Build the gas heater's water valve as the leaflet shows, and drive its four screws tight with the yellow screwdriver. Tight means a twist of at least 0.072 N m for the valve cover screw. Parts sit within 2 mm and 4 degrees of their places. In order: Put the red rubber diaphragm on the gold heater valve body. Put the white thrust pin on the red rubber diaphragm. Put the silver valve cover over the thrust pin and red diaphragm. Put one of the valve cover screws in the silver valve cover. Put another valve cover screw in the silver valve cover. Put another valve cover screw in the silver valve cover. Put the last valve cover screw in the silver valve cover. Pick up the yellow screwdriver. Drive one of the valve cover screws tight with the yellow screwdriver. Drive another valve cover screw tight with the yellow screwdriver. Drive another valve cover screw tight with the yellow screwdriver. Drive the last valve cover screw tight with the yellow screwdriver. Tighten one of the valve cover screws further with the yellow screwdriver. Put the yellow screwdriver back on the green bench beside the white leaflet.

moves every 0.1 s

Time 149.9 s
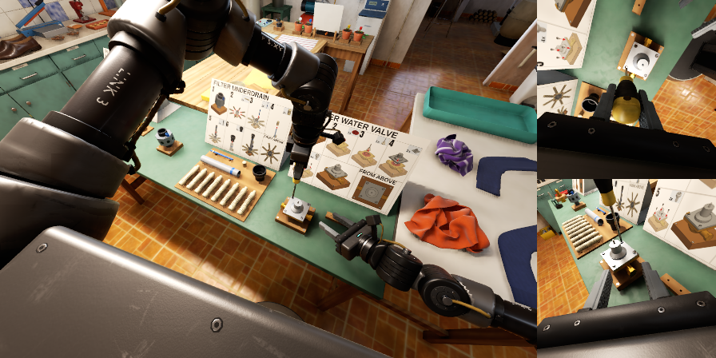C552 R545645324451542576584500554047e636604242 L523622353499600501465500406033e471519342

L500502499500517500500
L500502501499517500500e499503502
L500502501499517500500
L500502499500515500500e497505503
L499502499500512499500
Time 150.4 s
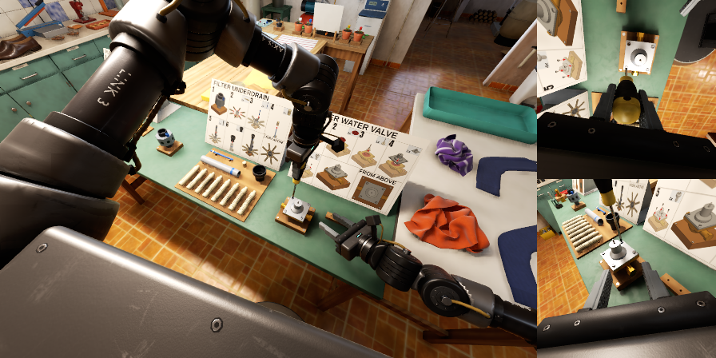C552 R545645324451542576584500554047e636604242 L522622353499600501440500420033e471520342

L499502499500508499500
L500502501499506500500
L500502501499506500500
L500502499500506500500
L500500500500499500500
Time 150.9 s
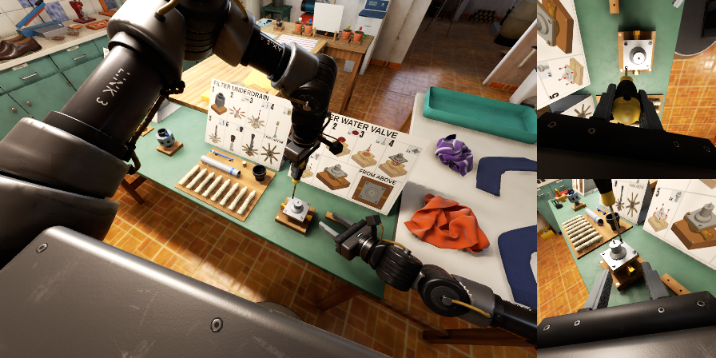C552 R545645324451542576584500554047e636604242 L522622353499600501432500427033e470519342

hold
L500500501
hold
hold
L500501500
L501502500500501500500
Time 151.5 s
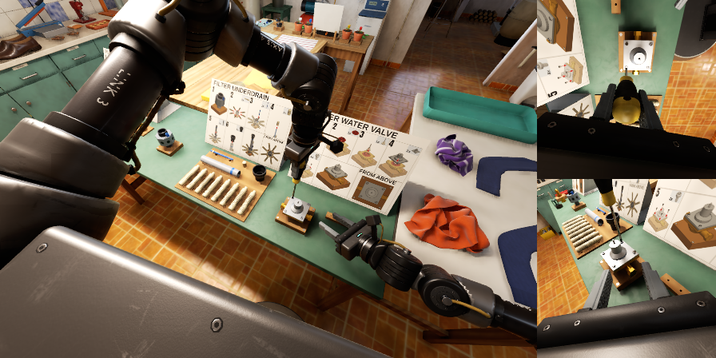C552 R545645324451542576584500554047e636604242 L522622353499600500434499425033e470520342

L501502500500507500500
L500502500500513500500
L499502500500516499500
L499502500500517499500e498503502
L500502500500517500500
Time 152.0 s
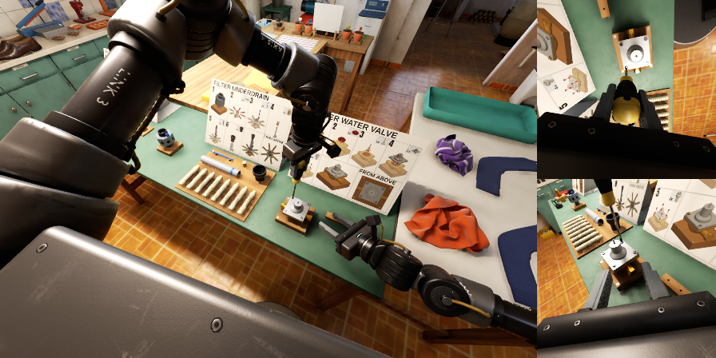C552 R545645324451542576584500554047e636604242 L522622353499600500418499443033e471519342

L500502500500516500500e499504502
L500502500500512500500
L499502500500508499500
L499502500500507499500
L500502500500506500500
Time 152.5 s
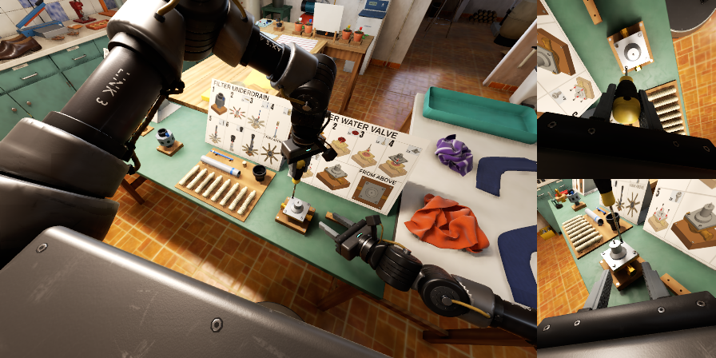C552 R545645324451542576584500554047e636604242 L522622353499600500409500458033e470520343

L500502500500506500500
L500500500500499500500
hold
hold
hold
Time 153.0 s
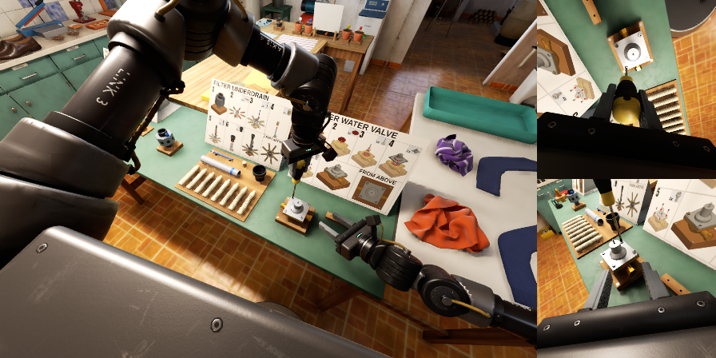C552 R545645324451542576584500554047e636604242 L522622353499600500409499457033e470519342

L500500500
L500497500
L500491500500502500500
L500488500500499500500
L499492500500487499500
L500497500500471499500
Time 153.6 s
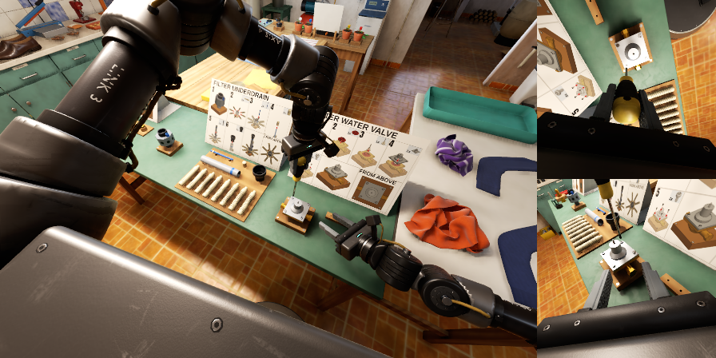C552 R545645324451542576584500554047e636604242 L522619353499600500410500456033e469518342

L502500500500456499500
L507500499500447500500
L508500497500443500500
L509499497500442500500
L510500496500442500500
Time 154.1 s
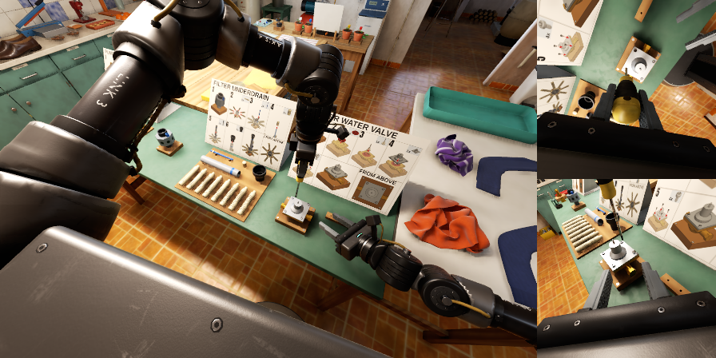C552 R545645324451542576584500554047e635604242 L525619352500600500488500401033e468524344

L511500496500442500500
L510501495500443500500e508511500
L510501495500443500500e510503497
L510500495500443500500e509502497
L510500495500443500500e509499496
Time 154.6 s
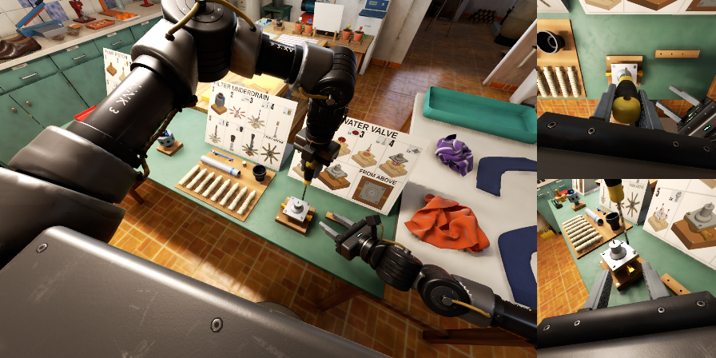C552 R545645324451542576584500554047e636604242 L531619350500600500581500442033e473529344

L508501495500443500500e508501497
L506501496500442500500e508501497
L505501496500442500500e505500498
L504501496500442500500e502500499
L502500497500443500500e501499499
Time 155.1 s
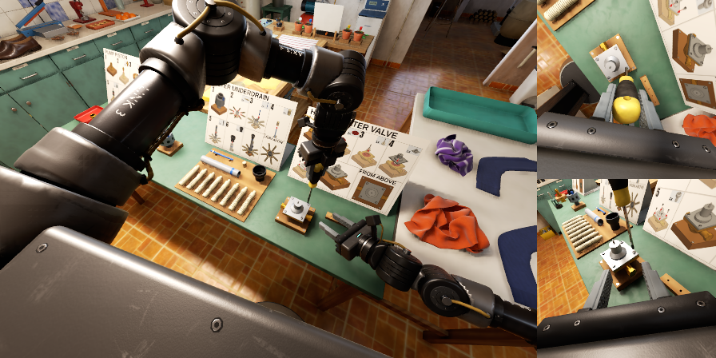C552 R545645324451542576584500554047e636604242 L534620347500600500594500533033e476529343

L500500497500447500500e500500500
L499500498500458500500
L499500499500472500500e498501501
L499500500499486500500
hold
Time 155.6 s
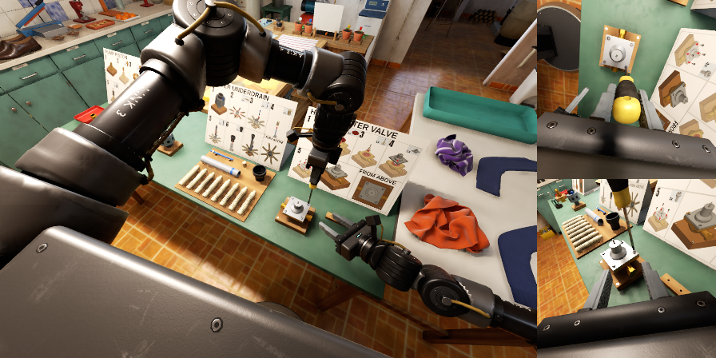C552 R545645324451542576584500554047e636604242 L534620347500600500545500589033e476530343

L500500500
hold
hold
L500501500
L501503500
L501505499
